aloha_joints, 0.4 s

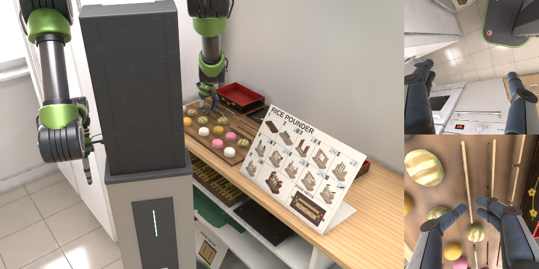R joints 13 27 50 23 -97 47, 578 -308 52, 8 -14 -99, 47 -87 16, 16, tips 0 -17 145, 12 16 146, -12 16 146. L joints 3 -49 131 0 -108 0, 146 224 124, 25 1 -97, -97 -5 -25, 126, tips 0 75 145, 12 -74 147, -12 -74 147. Torso joints 837. Base. Camera -1011 -32 987, 82 -12 -56, -16 -99 -2
[0.057, -0.847, 2.279, -0.002, -1.880, -0.004, 1.00, 0.000, 0.075, 0.145, 0.012, -0.074, 0.147, -0.012, -0.074, 0.147, 0.225, 0.465, 0.870, 0.400, -1.699, 0.825, 0.13, 0.000, -0.017, 0.145, 0.012, 0.016, 0.146, -0.012, 0.016, 0.146, 0.837, 0.000, 0.000, 0.000]

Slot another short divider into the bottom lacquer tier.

[0.058, -0.848, 2.279, -0.002, -1.879, -0.005, 1.00, 0.000, 0.075, 0.145, 0.012, -0.074, 0.147, -0.012, -0.074, 0.147, 0.227, 0.490, 0.775, 0.401, -1.640, 0.796, 0.13, 0.000, -0.018, 0.145, 0.012, 0.016, 0.146, -0.012, 0.016, 0.146, 0.837, 0.000, 0.000, 0.000]
